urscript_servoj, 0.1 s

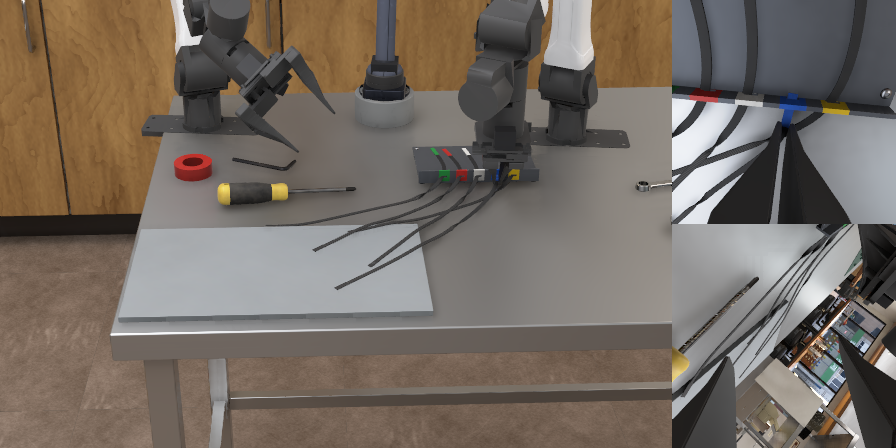R joints 27 -36 159 -1 62 29, 253 -93 81, 46 75 -47, -42 65 63, 75. L joints 25 4 122 54 90 27, 263 183 18, 0 0 -100, -3 100 0, 6. Camera 1754 105 754, -87 -9 -48, -10 99 -1
servoj([0.4651, -0.6211, 2.7682, -0.0112, 1.0854, 0.5119]) # right
rq_move(0) # right
servoj([0.4382, 0.0783, 2.1297, 0.9356, 1.5716, 0.4699]) # left
rq_move(236) # left

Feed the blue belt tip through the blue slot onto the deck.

servoj([0.4378, 0.0775, 2.1309, 0.9351, 1.5716, 0.4737]) # left
rq_move(241) # left
